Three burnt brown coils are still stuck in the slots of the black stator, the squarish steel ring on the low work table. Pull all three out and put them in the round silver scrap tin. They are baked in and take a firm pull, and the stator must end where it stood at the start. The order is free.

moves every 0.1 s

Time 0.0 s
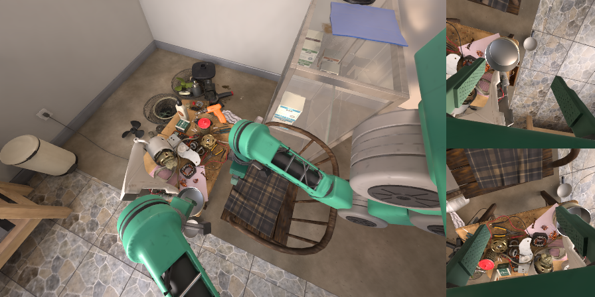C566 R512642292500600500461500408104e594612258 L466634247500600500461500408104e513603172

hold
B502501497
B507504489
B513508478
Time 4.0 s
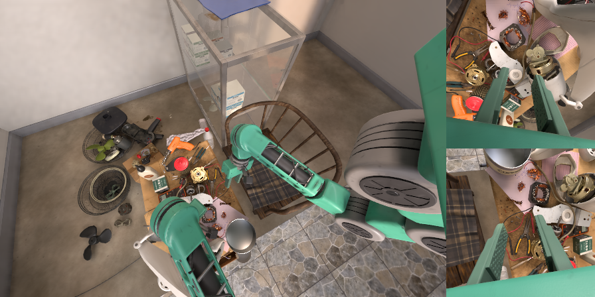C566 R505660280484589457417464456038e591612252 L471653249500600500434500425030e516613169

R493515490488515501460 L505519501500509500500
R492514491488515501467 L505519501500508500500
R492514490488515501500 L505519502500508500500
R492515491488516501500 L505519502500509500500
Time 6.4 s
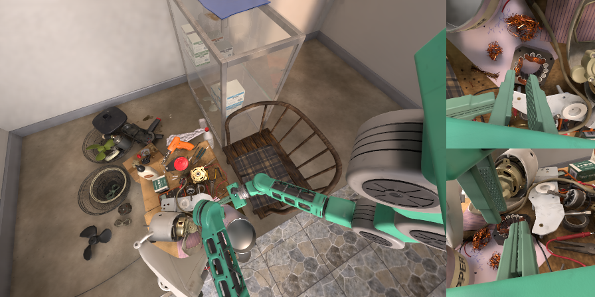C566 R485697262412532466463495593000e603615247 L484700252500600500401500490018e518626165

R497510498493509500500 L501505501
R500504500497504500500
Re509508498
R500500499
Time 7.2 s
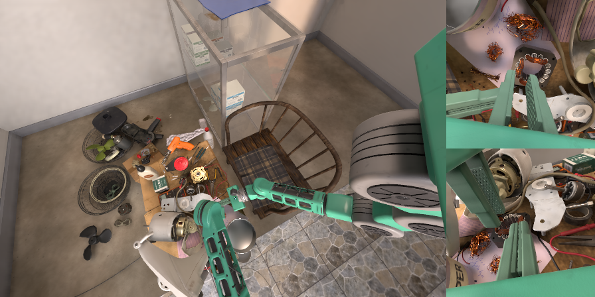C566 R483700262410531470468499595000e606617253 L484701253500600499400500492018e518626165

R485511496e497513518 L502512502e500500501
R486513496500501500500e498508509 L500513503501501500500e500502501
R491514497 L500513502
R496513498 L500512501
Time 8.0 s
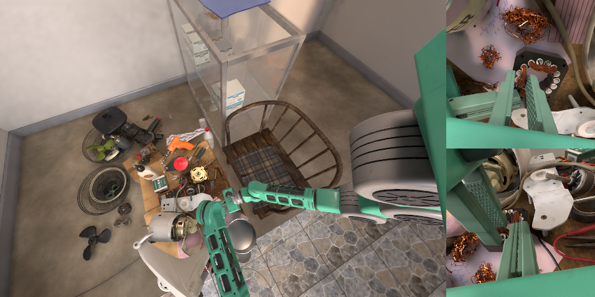C566 R478706260409530471469499595000e602622260 L485710253500600500400500493018e518627167

R506507499 L500508500
R509511498 L500508500
R510513497
hold
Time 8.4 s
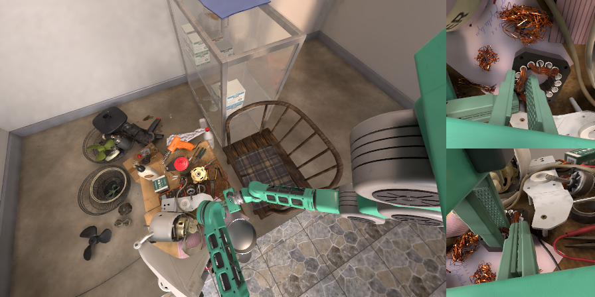C566 R479707260408528471469498595000e602623259 L484712254500600500400500493018e518627167

L502503499500500500482
hold
hold
hold
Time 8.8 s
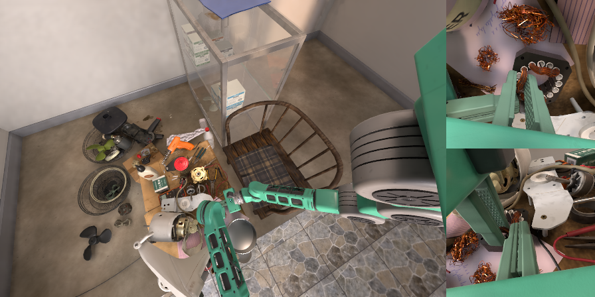C566 R479706260408527471469498595000e602623259 L485712254500600500400500493010e518627167

hold
hold
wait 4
L502499499
L502497500
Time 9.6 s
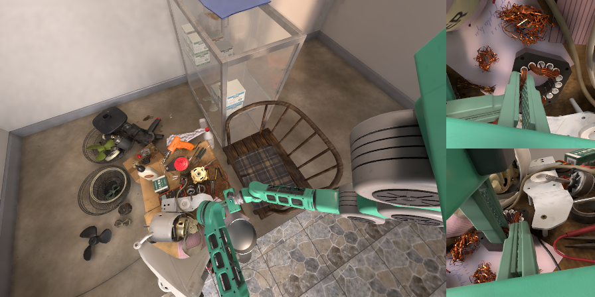C566 R479706260408527471469498595000e602623259 L484712254500600500400500493006e518627167

L502496500
L502495501
L501494501
L501493501
L501492501
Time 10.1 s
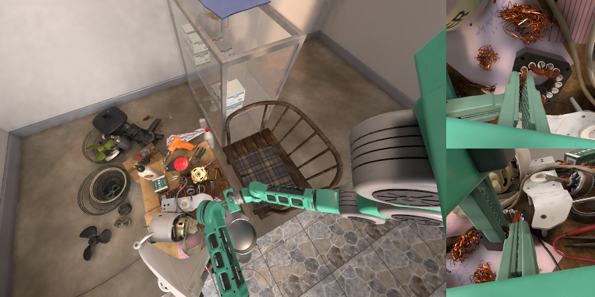C566 R479706260408528471469498595000e602623259 L484711254500600500400500493007e517627167

L501492500
L502492499
L501491499
R509513497501500496500 L501484499
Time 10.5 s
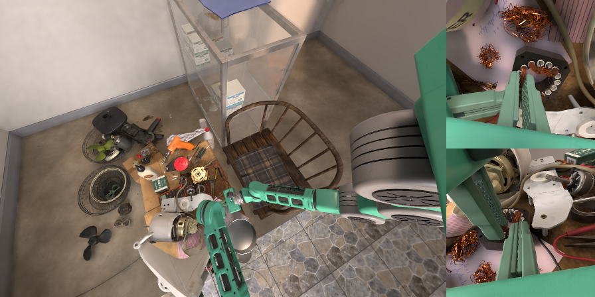C566 R479706260408528471469498595000e602623259 L485709254500600500400500493007e518627167

L501481499
L501479499
L501486497
L501494496
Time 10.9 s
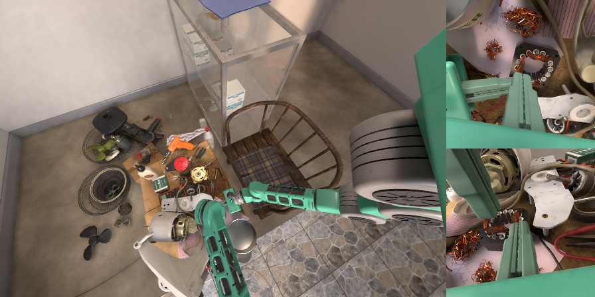C566 R479707260409528471469498595000e602622259 L484702254500600501400500493000e518626166

L501498497499500500500
hold
hold
R501500500500500500500
hold
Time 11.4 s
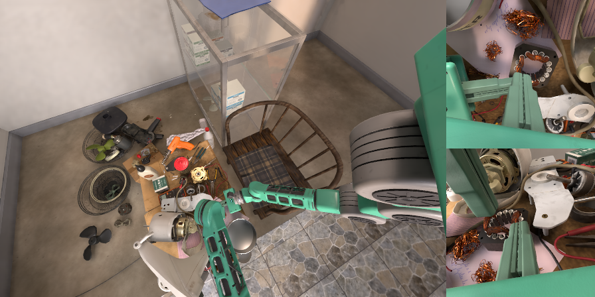C566 R479706260408528471469498595000e602622259 L484701253500600500400500493000e518625166

hold
L500499500
hold
hold
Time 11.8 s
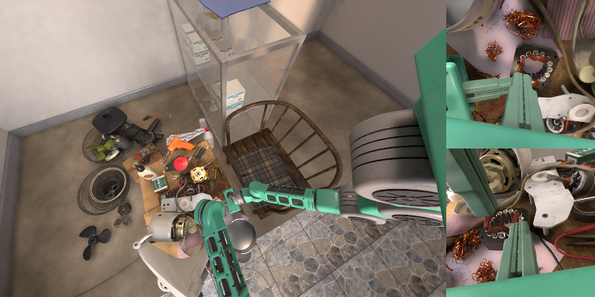C566 R479706260409528471469498595000e602622259 L484701253500600500400500493000e518625166

R502496500500500500540e499494499 L500499500500500500518e500494500
R503492501500500500540 L500498500500501500500
R506491502500498499540 L500497500
R509495500500496498540 L500498498500501500500
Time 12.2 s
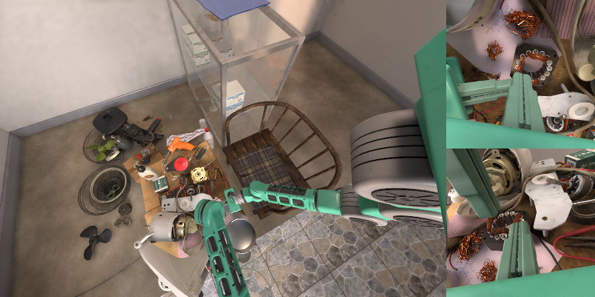C566 R480705260409528470468498595002e602622258 L484702253500600500400500494000e518625166

R508497496499496498540
R504498491499496499540
R501498490500497499540
R500498490500497499500
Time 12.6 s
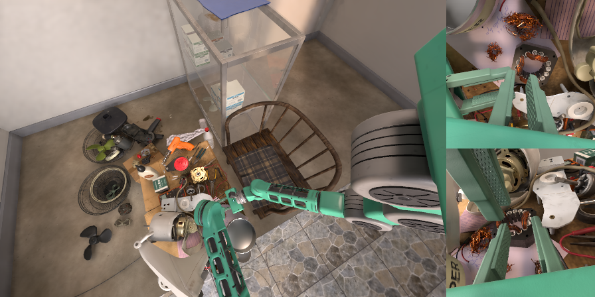C566 R483704258411530465463499593032e603620256 L484701253500600500400500494018e518625165

R501499490500497499500
R501499490500498499500 L500500500
R501500494
hold
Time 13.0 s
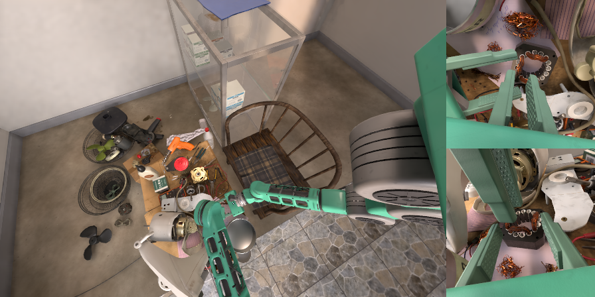C566 R483704254413531462460500592059e605620259 L484701253500600500400500494018e518625165

R500500500
hold
R499500500 L500501500
R497502498 L501505500
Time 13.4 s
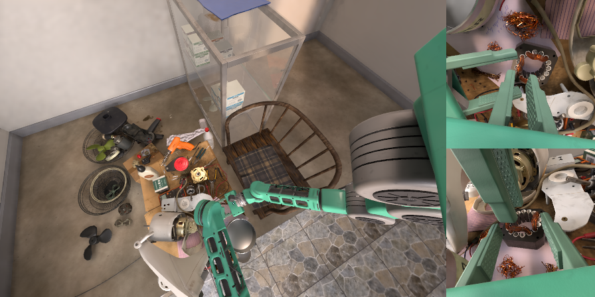C566 R483704254413531462460500592059e605620259 L484701253500600500400500494018e518625165

R494504496 L502511499
R494506496499499500500 L502515499500501500500
R496508498 L501516499
R498507499500500500500 L501514500
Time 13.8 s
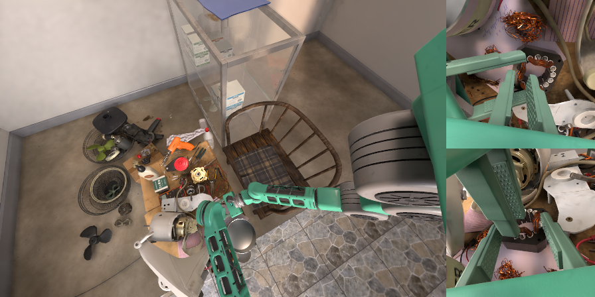C566 R481706253413531462460500592059e603621262 L485707253500600500400500495018e518626166

R500505500 L501513499
R502504500 L500511500
R502504500 L500510500
R505506499 L500509500
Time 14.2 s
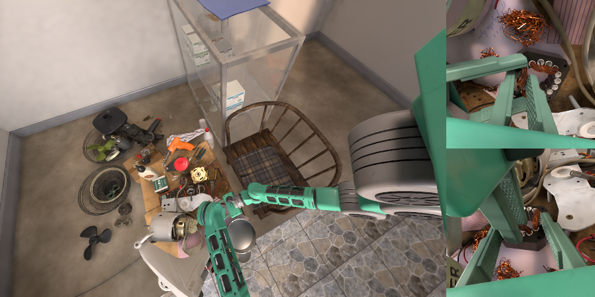C566 R481707253413530462460500592059e602622262 L485712253500600500400500495018e518627166

R506508499 L501509499500500500482
R508510498 L501506500
R510513498
hold
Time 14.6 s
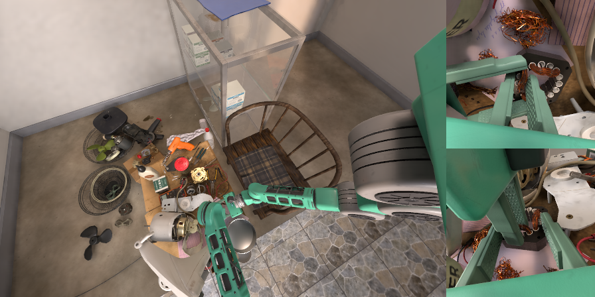C566 R481707253412528462460500592058e602623262 L485713253500600500400500495018e518627167

hold
hold
hold
hold
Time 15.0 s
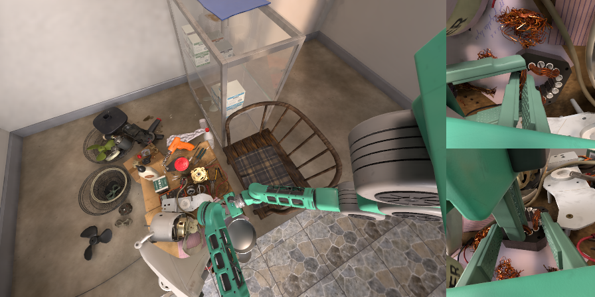C566 R481707253412528462460500592058e602623262 L485714253500600500400500495007e518627167

hold
L501499499
L501497500
L501496500
L501495500
L501494500
L501493500
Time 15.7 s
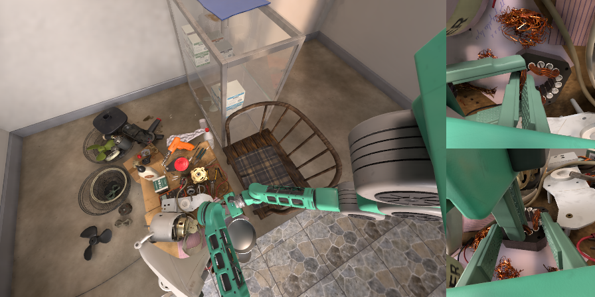C566 R481707252412527462460500592058e602623261 L485713253500600500400500495007e518627167

L501492500
L501491501
L501491501
L501491501
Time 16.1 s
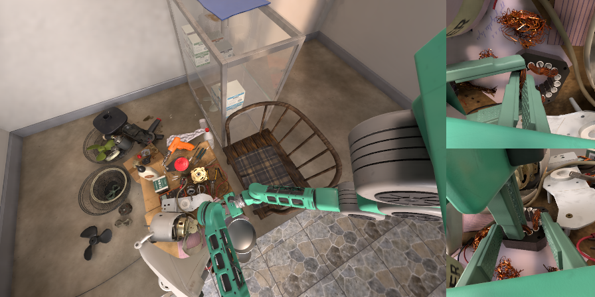C566 R481707253412527462460500592058e602623261 L485712253500600500400500495007e518627167

L501491501
L501491501
hold
L501493502
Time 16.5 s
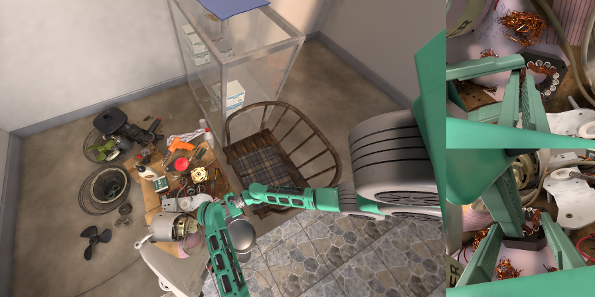C566 R481707253412527462460500592058e602623261 L485711252500600500400500495007e518627166

hold
hold
L501495501500500500511
hold
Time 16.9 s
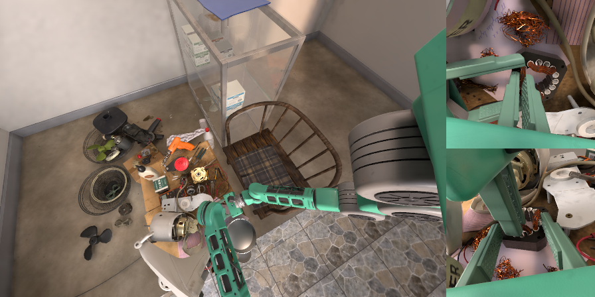C566 R481707253412527462460500592058e602623261 L485711253500600499400500495007e518627166

hold
hold
hold
R502500499500500500500 L502500499500500500500
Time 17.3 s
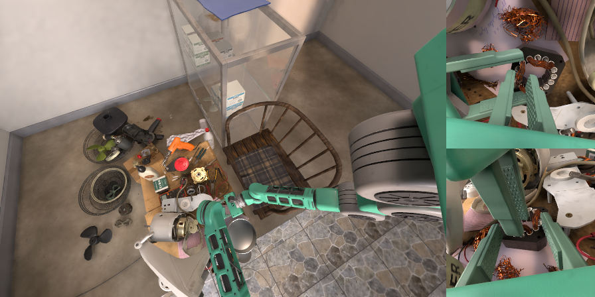C566 R481707253412527462460500592058e602623261 L485709253500600500400500495018e518627167

hold
hold
L500501499
hold
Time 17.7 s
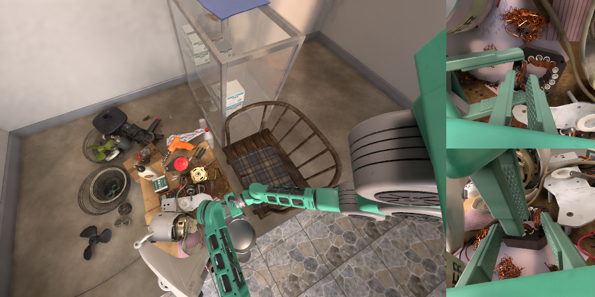C566 R482707252412527462460500592059e602623261 L485709254499600500400499495018e518626167

hold
hold
L500501500499500499500
L501502499497501493500
R499499500 L502503498495502487500
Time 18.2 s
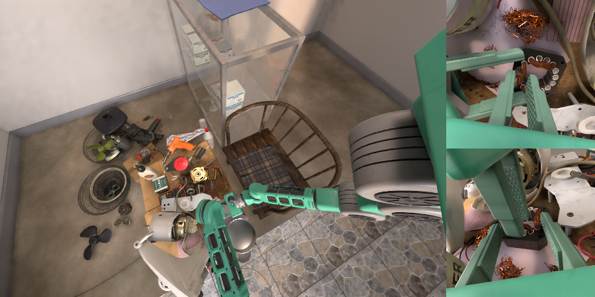C566 R482707252412527462460500592059e602623261 L485709253503600498400503495018e517626168

R497499501501501498500 L501503499493502484500
R495500502502502496500 L502503499493502483500
R497501502 L502503499493502483500
R500502501 L502503497493502483500
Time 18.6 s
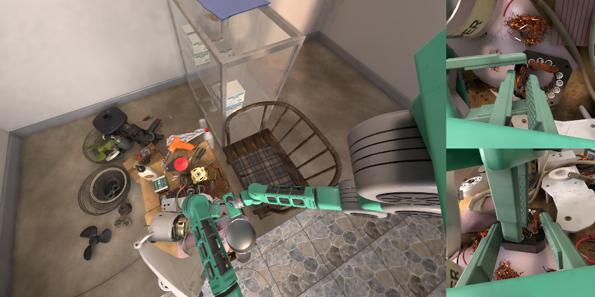C566 R480707253412531464462500592059e603622263 L486711253527596488404526497018e511624179

R502503500 L502502497493502483500
R502504499 L502501498493502484500
R504506499 L503502499496501491500
R505507499 L504503499498501497482
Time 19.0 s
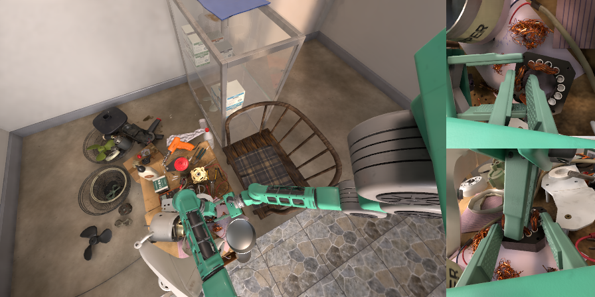C566 R481707253412530463462500592059e603622263 L486711252545587480411545496018e503621189

R507509498 L504504497
R508510498 L502502499500500500500
R508511498
L502500499
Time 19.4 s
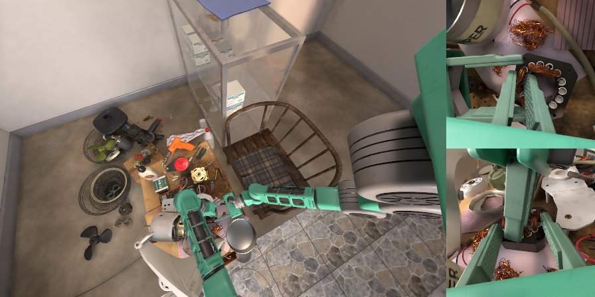C566 R481707253411529463462500592058e603623263 L487712252545587479411545496014e503621189

hold
hold
hold
hold
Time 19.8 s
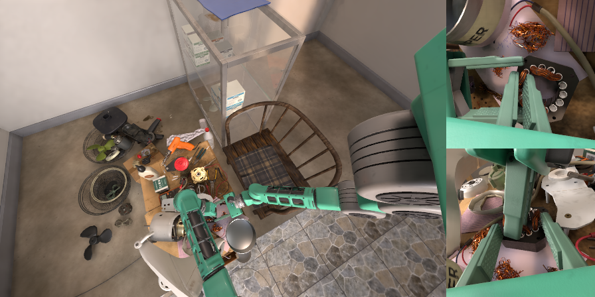C566 R481707253411528464462500593058e603623263 L487712251545587478411545496008e503621189

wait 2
L501500501
L500498502
L500497502
L500496502
L499495503
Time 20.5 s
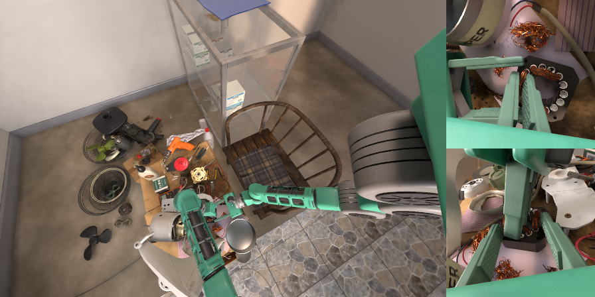C566 R481707253411528463462500592058e603623262 L487712251545587478411545496007e504621189

L498494503
L498492503
L498491503
L499493502
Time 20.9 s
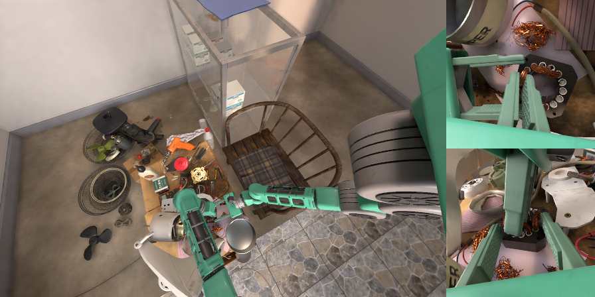C566 R481707253411528463462500592058e603623262 L487710252545587479411545496007e503621189

L500494500
L500494499
R506511498 L500495499
hold
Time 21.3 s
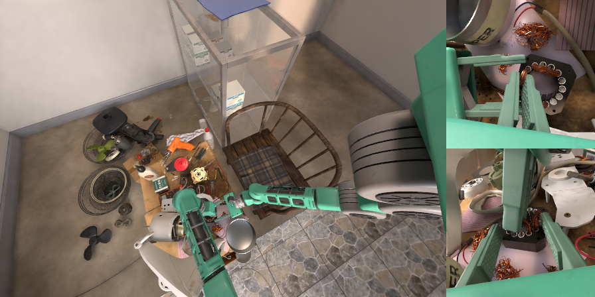C566 R481707253411528463462500592058e603623262 L487709252545587479411545496007e504621188

hold
hold
hold
hold
hold
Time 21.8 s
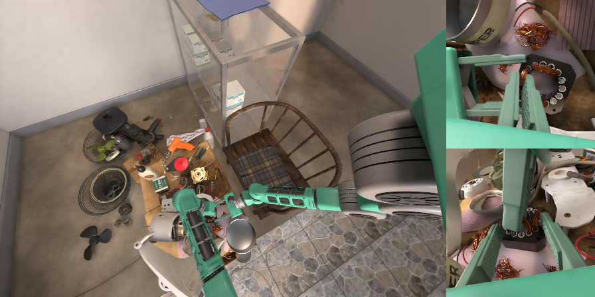C566 R481707253411528463462500592058e603623262 L487708252545587479411545496007e504620189

hold
hold
hold
hold
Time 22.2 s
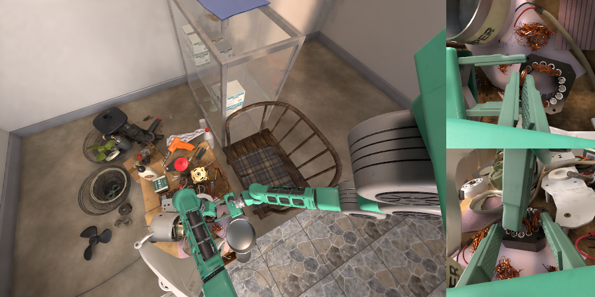C566 R481707253411528463462500592058e603623262 L487708252545587479411545496007e504620189

hold
hold
L501494499
L501487499
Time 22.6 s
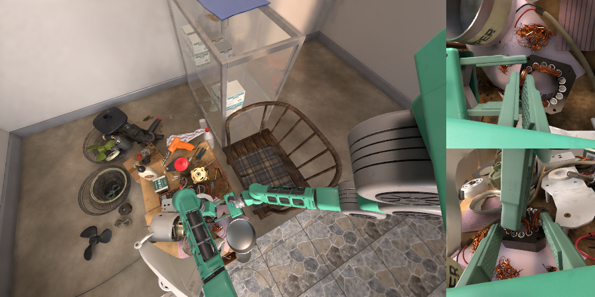C566 R481707253411528463462500592058e603623262 L487707252545587479411545496007e504620188

L500483499
L501482498
L502480493500504499500
R500500499500500500500 L501506501500500500500
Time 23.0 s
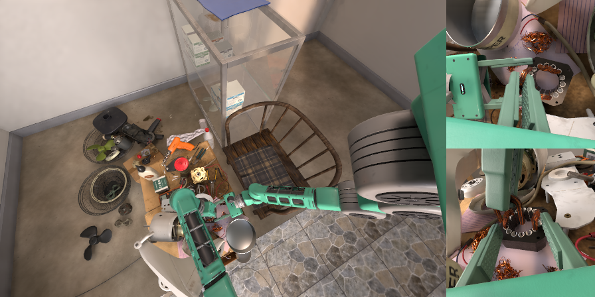C566 R481707253411529463462500592058e603623262 L487699251544587479411545499007e505619186

L500516503
R500500500
hold
R500500500
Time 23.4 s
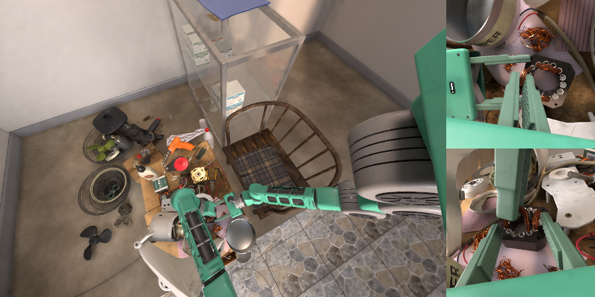C566 R481707253411528463462500592059e603623262 L487704252545587479411545496007e504619187

hold
L500495497500502500500
L500484491500506500500
R502495501 L500472482500511500500
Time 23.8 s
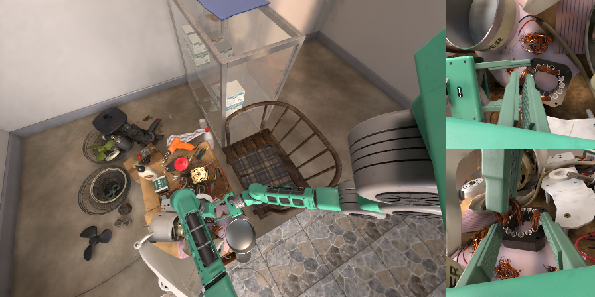C566 R481707253411528463462500592059e603623262 L487699249543587477411545501007e505619186

R506487502 L501465473499515500500
R507484501500497500460 L505466465499517499500
R504491497500491499460 L510476457499517499500
R499497494501485499460 L518487454499518499500
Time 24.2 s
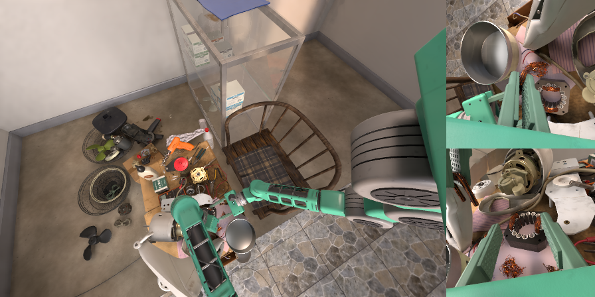C566 R483702253414528458457500590058e604620257 L489688237538587469413544519007e511616175

R497501492501481499500 L527495458499518499500
R499503493501481498460 L536499472499517500500
R501504494501481498460 L545501488499517500500
R501505495501486499464 L549501501499518499500
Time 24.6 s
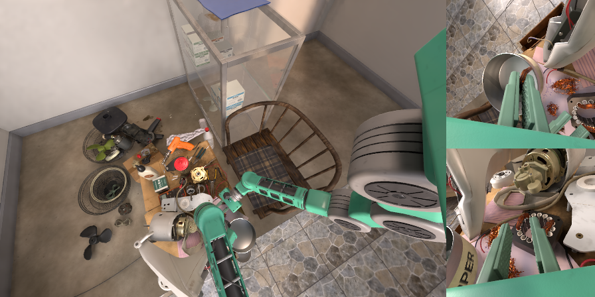C566 R483703250430530436432500574023e593624255 L506687225527587459421544543007e519615163

R498508497501493499500 L549501508499518499500
R498510497 L545507509500517499500
R498510497 L540519508500517499500
R499508497 L527533504500516499500
